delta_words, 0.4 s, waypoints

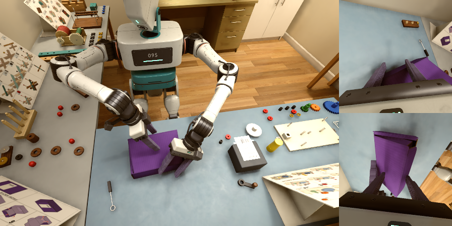R -57 627 320, 38 92 -1, -20 10 98, 75. L 4 719 211, -47 79 -39, -86 -51 1, 70. Base. Camera 771, 1 81 59, 100 -1 0

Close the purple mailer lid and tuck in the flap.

R down 30 near 2 tipnear 5 tipright 1 close 1 L left 2 down 3 away 2 tipaway 0 open 1 B500500500
